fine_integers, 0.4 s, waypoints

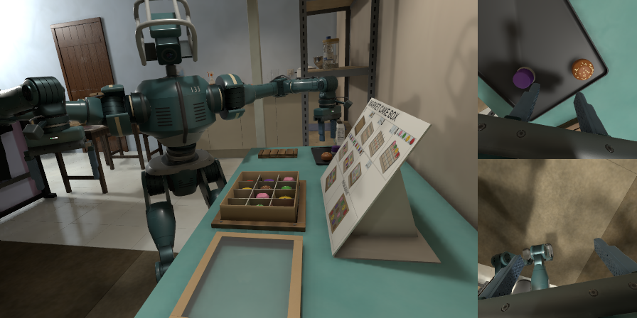R 397 -338 163, 0 0 -100, -1 -100 0, 110. L 222 556 90, 1 0 -100, 19 -98 0, 54. Base. Camera 1153 -169 373, -90 32 -29, 36 93 -9
39716,-33812,16338,-31407,128,-40,11000,22165,55632,8976,31263,3040,119,5443,0,0,0

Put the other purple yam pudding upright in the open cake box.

39721,-33821,16337,-31410,129,-35,11000,19686,61989,7104,31343,2811,78,5443,9,-23,2
